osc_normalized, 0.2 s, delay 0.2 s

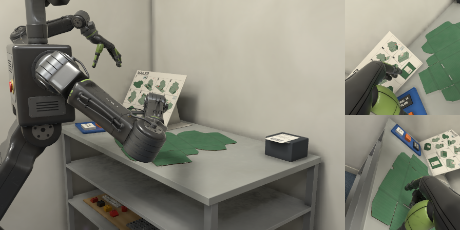R 361 -54 55, 6 14 -99, 14 98 14, 72, tips 15 -12 123, 15 105 124, 6 44 75, -9 40 66, -21 39 60. L 352 330 330, 0 0 -100, -100 0 0, 96, tips 15 12 123, 21 -106 124, 4 -106 125, -13 -107 122, -28 -104 102. Base. Camera -149 -1271 442, 45 87 -20, 89 -46 0

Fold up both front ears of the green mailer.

[-0.001, -0.003, 0.000, 0.000, 0.000, 0.000, -0.51, 0.000, 0.000, 0.000, 0.000, 0.000, 0.000, 0.000, 0.000, 0.000, 0.000, 0.000, 0.000, 0.000, 0.000, 0.000, 0.000, 0.000, 0.000, 0.000, 0.000, 0.000, -1.00, 0.000, 0.000, 0.000, 0.000, 0.000, 0.000, 0.000, 0.000, 0.000, 0.000, 0.000, 0.000, 0.000, 0.000, 0.000, 0.000, 0.000, 0.000]
